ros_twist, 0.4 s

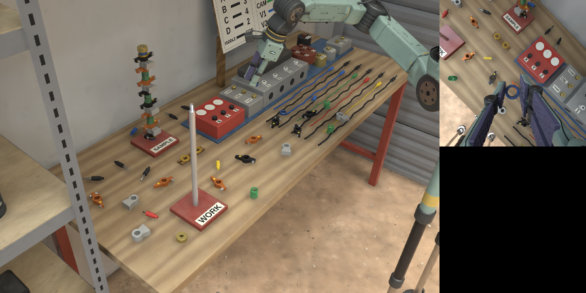R 668 324 992, 26 25 -93, 82 -56 7, 24. Base. Camera -232 1190 1674, 62 -50 -61, -63 -78 0

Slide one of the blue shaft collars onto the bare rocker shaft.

twist: {linear: {x: -0.067, y: 0.239, z: 0.116}, angular: {x: 0.00, y: 0.00, z: 0.09}}
gripper: {position: 0.020}
cmd_vel: {linear: {x: 0.000, y: 0.000}, angular: {z: 0.000}}
